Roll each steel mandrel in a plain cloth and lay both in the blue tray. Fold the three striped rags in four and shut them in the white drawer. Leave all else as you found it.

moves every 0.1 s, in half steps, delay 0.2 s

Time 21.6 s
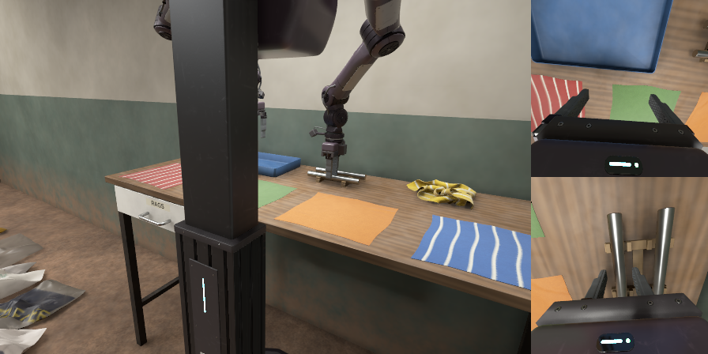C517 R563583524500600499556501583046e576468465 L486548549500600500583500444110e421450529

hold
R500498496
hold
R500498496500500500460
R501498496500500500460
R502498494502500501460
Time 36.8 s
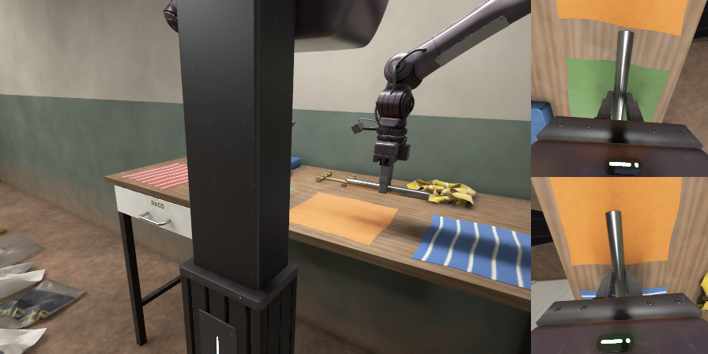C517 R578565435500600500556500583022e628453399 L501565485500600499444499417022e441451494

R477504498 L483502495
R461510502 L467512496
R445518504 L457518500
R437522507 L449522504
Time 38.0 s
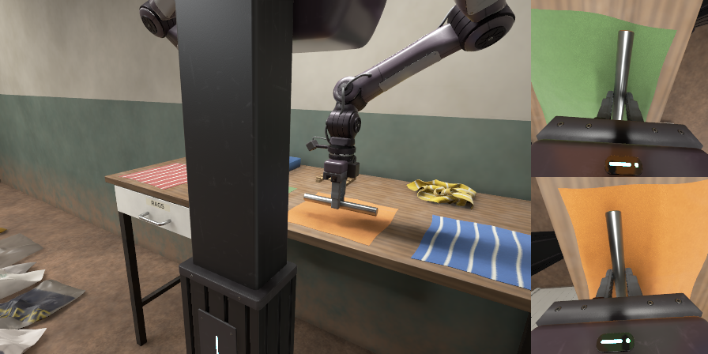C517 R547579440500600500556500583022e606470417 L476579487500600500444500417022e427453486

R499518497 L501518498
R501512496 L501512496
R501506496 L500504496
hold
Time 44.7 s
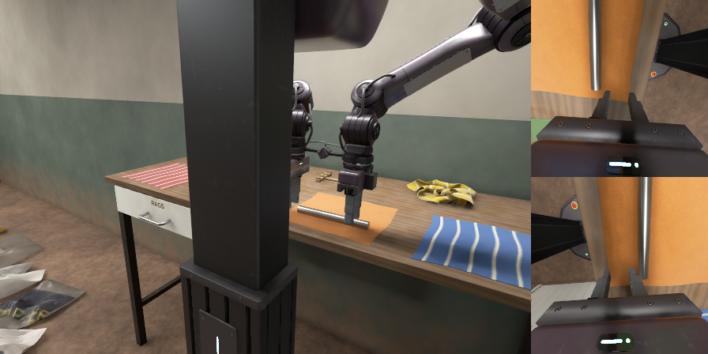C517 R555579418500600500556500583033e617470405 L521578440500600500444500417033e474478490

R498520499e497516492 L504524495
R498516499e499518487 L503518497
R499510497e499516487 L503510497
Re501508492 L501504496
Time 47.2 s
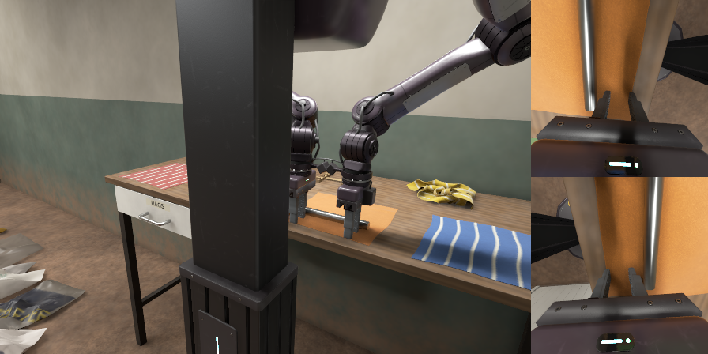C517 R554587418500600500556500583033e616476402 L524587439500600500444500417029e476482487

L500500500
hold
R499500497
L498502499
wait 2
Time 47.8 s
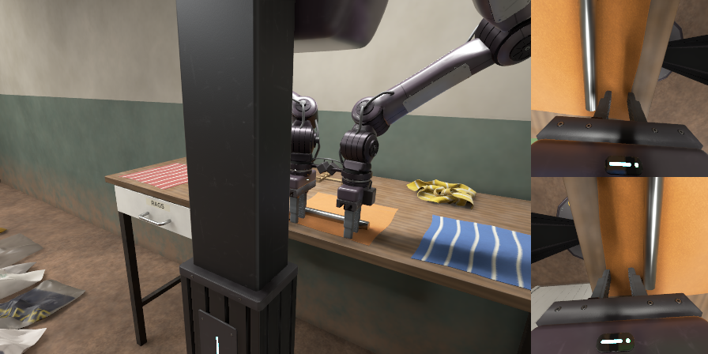C517 R554587418500600500556500583032e616476402 L524587440500600500444500417029e476482487

hold
hold
R498502499500500500496 L498502499500500500497
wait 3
L498502499500500500497
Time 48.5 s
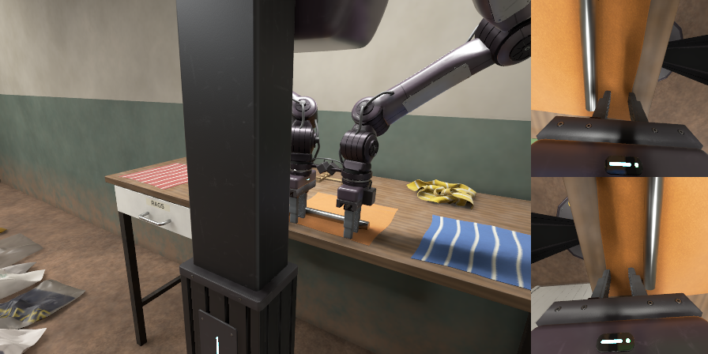C517 R554587418500600500556500583032e616476402 L524587440500600500444500417029e476482487

hold
R501502498500500500496 L498502499500500500497
R500502500 L500502500
R502502501501500498496 L499502502500500500497
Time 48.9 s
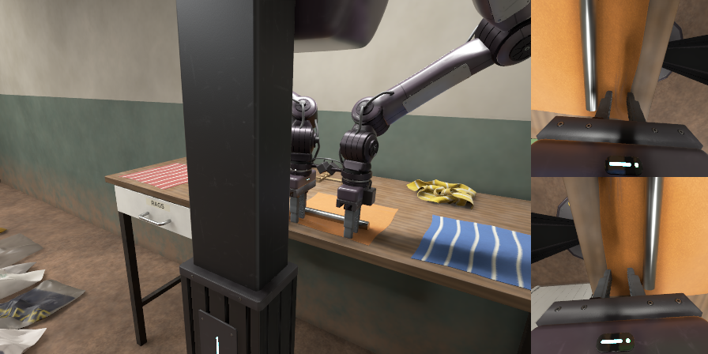C517 R554587418500600500556500583024e616476402 L524587440500600500444500417023e476482487

R501502503 L501502503
R501502503500500500495 L501502503502498501495
R503502503 L501504503
R505502504500500500496 L501502503500500500496
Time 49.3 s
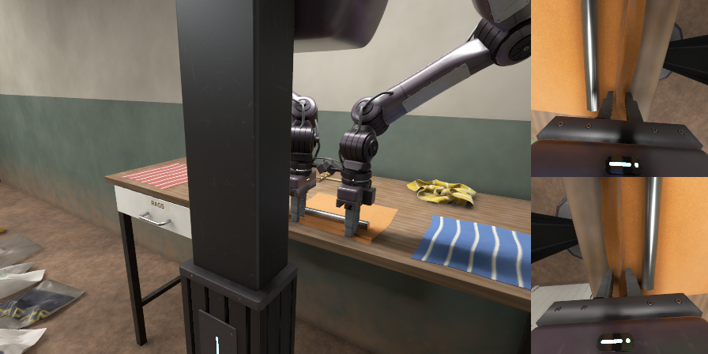C517 R554587419500600500556500583016e615476403 L524587440500600500445500417016e476482487

L502502505
R503502503500500500497 L502502505501500498497
R503502503
R503504503503500499497 L501504503500500500497
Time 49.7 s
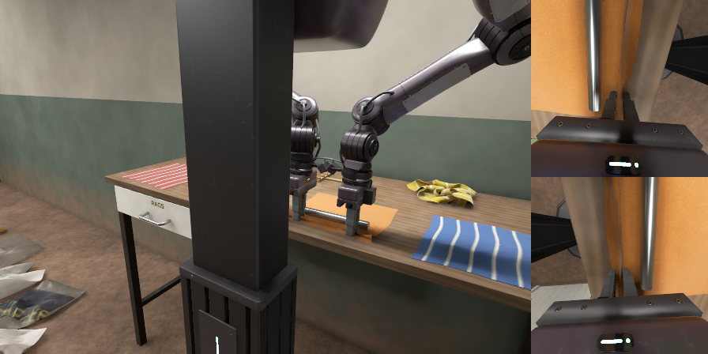C517 R555587419500600499556501583008e616476403 L525587441500600500444500417008e476482487

R505504504 L503502503
R503502503500500500500 L502502505
R505502504 L502502505
R505504504
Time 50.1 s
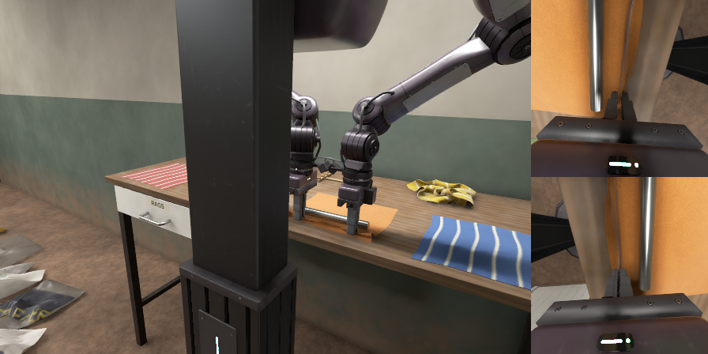C517 R555587420500600500556500583002e616475403 L525587441500600499444500417007e476482487

R505504504 L501502503
L501504503
hold
hold
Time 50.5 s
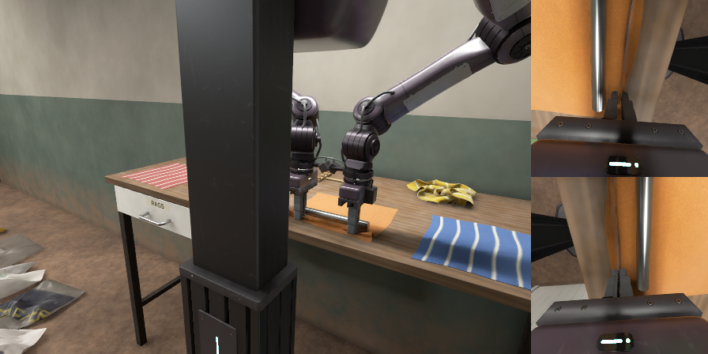C517 R556587420499600500555500583002e616475403 L525587442500600499444500417007e476481487

hold
R503500503 L501500503
R503498503 L501498503
R503492503501500498500 L501494503502500501500
R503486503 L501488503
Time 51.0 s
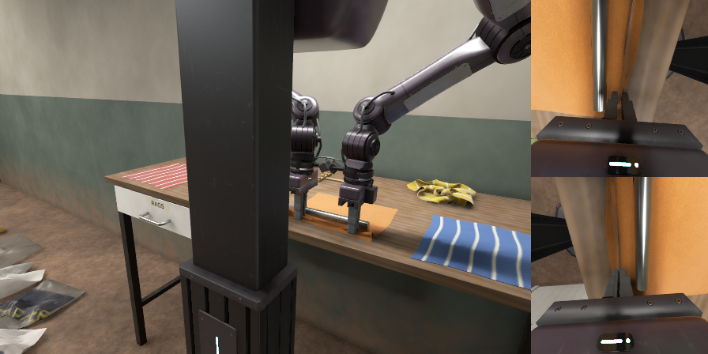C517 R556587421500600500556500583002e616475403 L526587443500600499444500417007e476481487

R503484503 L500484500
R503486503 L502484501
R503486503497500503500 L503486503497500501500
R503486503494500504500 L504486506494500504500
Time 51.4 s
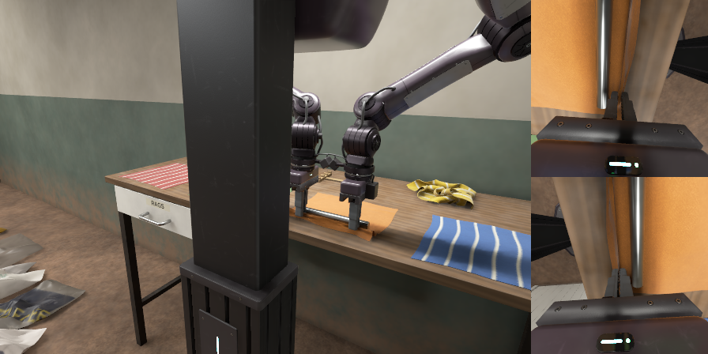C517 R557584422500600500556500583002e617473403 L526584443500600500444500417007e476480488

R504486506492500503500 L505488509493500506500
R505488509490500505500 L505490509491500507500
R507490509488500508500 L505490509488498508500
R507492509486500509500 L507490509486500509500
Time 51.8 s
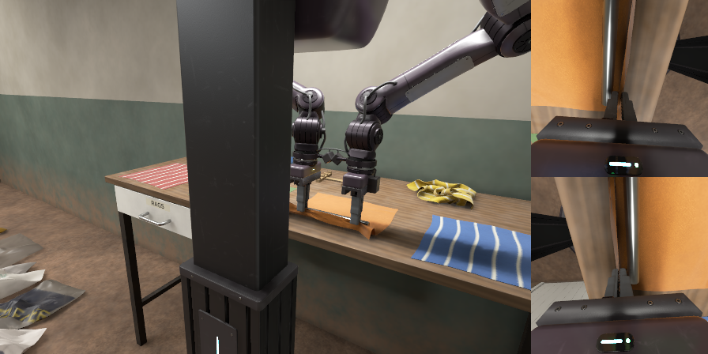C517 R558582424497600494555507583002e618471403 L527582445496600495444493417007e477479489

R507494509485500511500 L507494509485500511500
R506496511484500513500 L507496509483500510500
R506498511482502512500 L505498509483500510500
R505500509483500510500 L507498509482500512500
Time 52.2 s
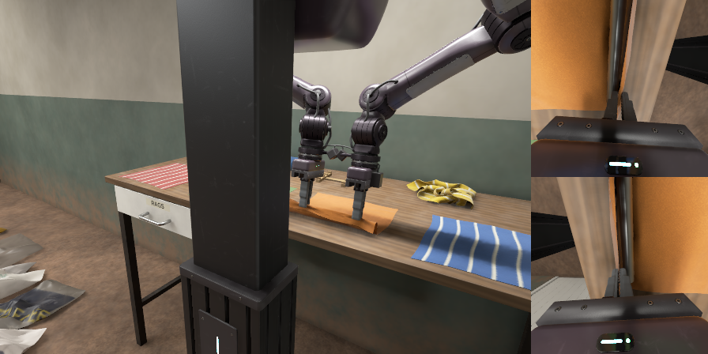C517 R560580426488598483554521581002e618470404 L529581447488598483446479419007e480478489

R505500509483500510500 L507498509482500512500
R505498509482500512500 L505498509483500510500
R505498509483500510500 L505498509485500511500
R506498507486500509500e480498522 L505498509487500510500
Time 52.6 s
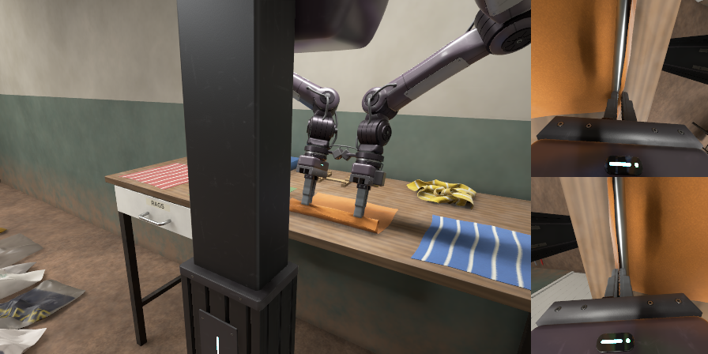C517 R561580429480593470552537577002e615471407 L531580450480593470448463423007e484478488

R505498504491500507500 L504498506489500506500e530492495
R503498503494500504500 L501500503493500506500
hold
hold
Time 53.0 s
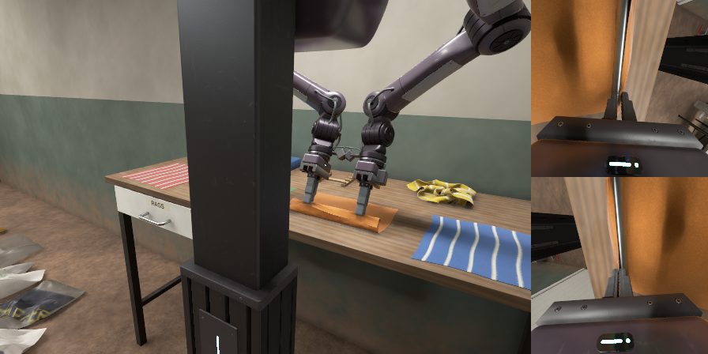C517 R562580430475589462550546574002e612470410 L532580452474589462451454426007e490477487

R499500497500500500500
R499500497 L498498499
hold
hold
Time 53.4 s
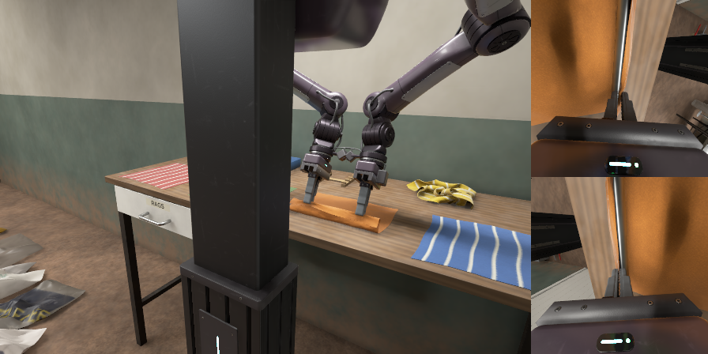C517 R562580430474589462550546574002e612471410 L532580452474589462451454426007e490477487

L498500499
L496500500
hold
hold
hold
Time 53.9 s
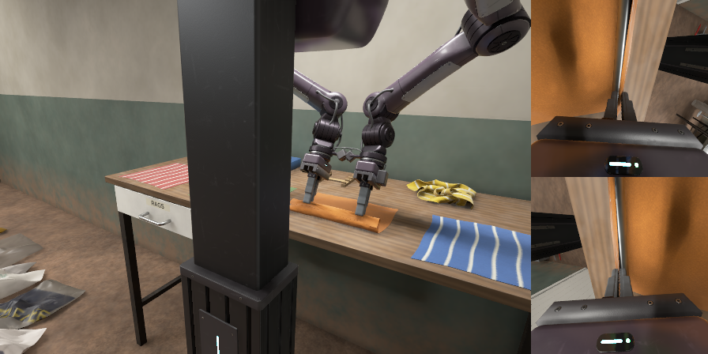C517 R562580430474589462550546574002e612471410 L531580452474589462451454426007e490477487

hold
R499498497500500500508
hold
R501498498
hold
R500498500500500500509
hold
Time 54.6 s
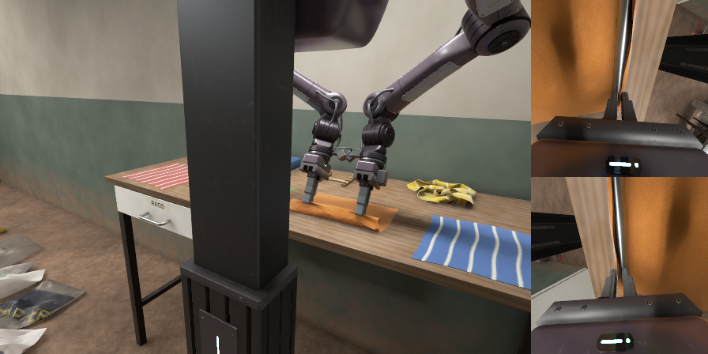C517 R563580430474589462550546574010e612470410 L531580452474589462451454426007e490477487

R498498499500500500509
R500496500
R500496500500500500506
R500494500
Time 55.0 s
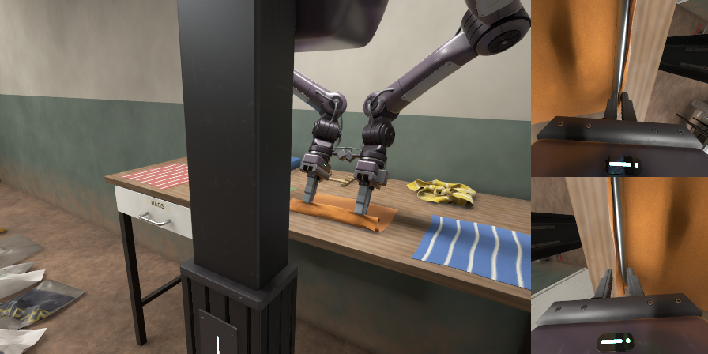C517 R563580431474589461549546573028e612470410 L531580452474589462451454426007e490477487

R501492503503500497506
R502488505509500493500
R502484505514500493504
R502480505514500491500
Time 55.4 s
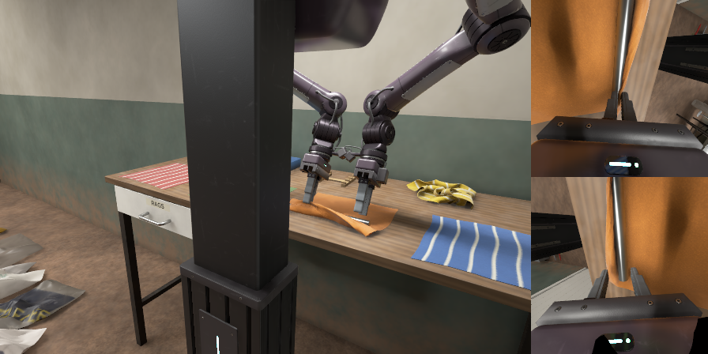C517 R563579432476590463550544574040e614469410 L531580452474589462451454426007e490477487

R502482505517500490500
R500484504518500488500
R497488501521500485500
R496490499524500484500
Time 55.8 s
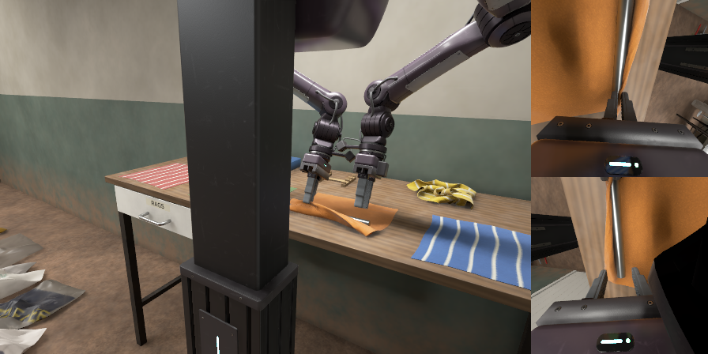C517 R564575433483595474553531579044e618466407 L531580452474589462451454426007e490477487

R496490494524500484500
R495490496523500485500
R495492496518500488500
R497496497512500492500
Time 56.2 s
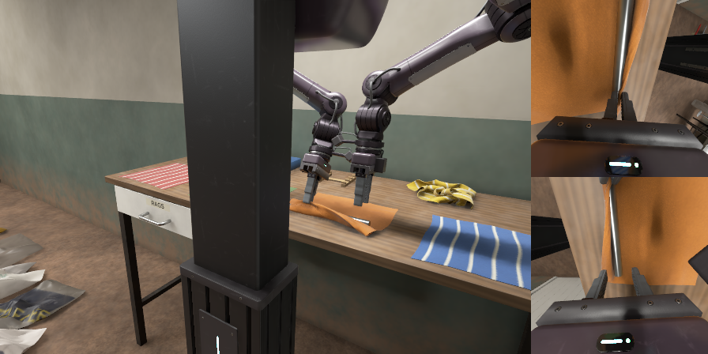C517 R563573433494599491556510583044e620465405 L531580452474589462451454426007e490477487

R497498497509500495500
hold
hold
hold
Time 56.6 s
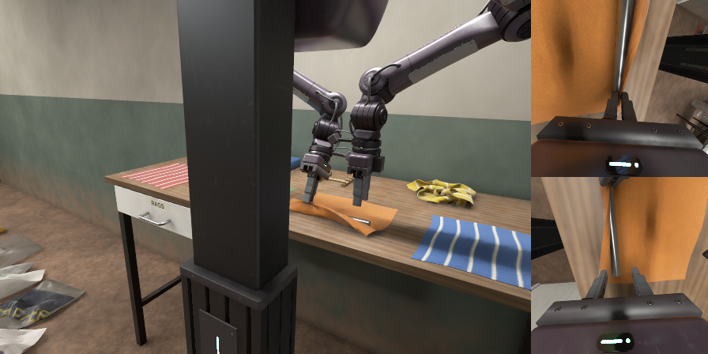C517 R563572433500600500556500583044e620465404 L531580452474589462451454426007e490477487

R497492497e499490508
R496484494e502486507
R492476488e504490500
R487472480
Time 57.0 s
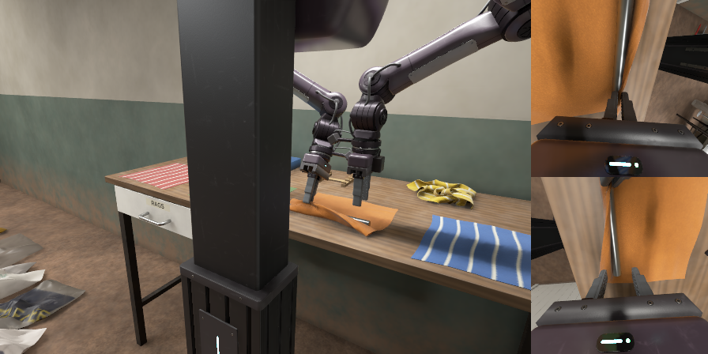C517 R562571432500600500556500583044e621463405 L531580452474589462451454426007e490477487

R478478468
R471486459 L499500497
R466494450
R466500450
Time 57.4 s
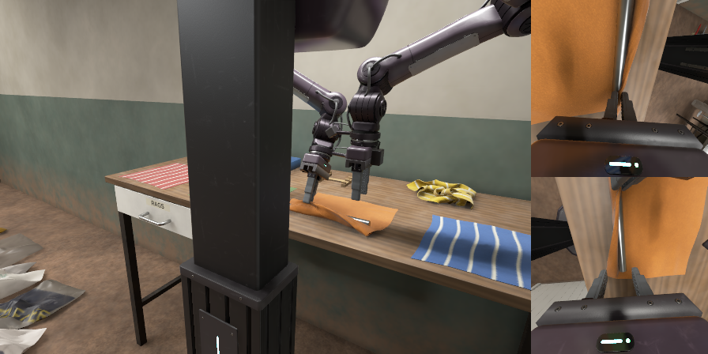C517 R559566427500600500556500583044e621463404 L531580452474589462451454426007e490477487

R471512459
R479526466e488520504
R485538477
R492546488
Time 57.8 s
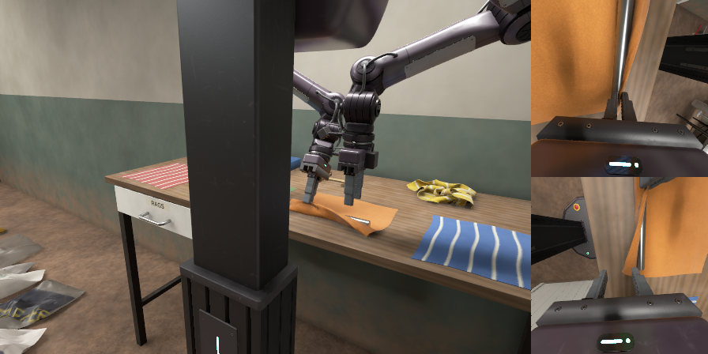C517 R553568417500600500556500583044e619468404 L531581452474589462451454426007e490477487

R497544497
R501538503
R507524514
R515510523
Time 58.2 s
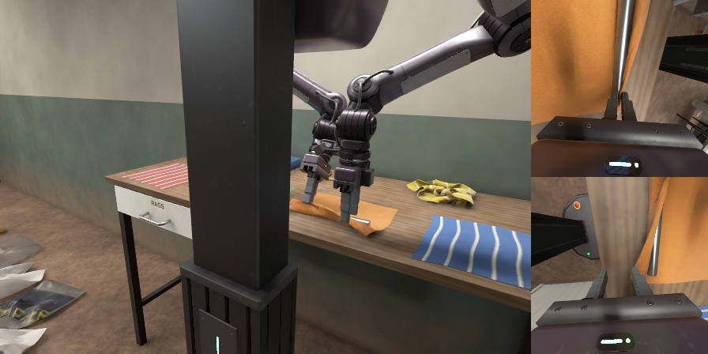C517 R551577416500600500556500583044e617473404 L531581452474589462451454426007e490477487

R521502530
R521500530
R521500530e503484508
R519500529
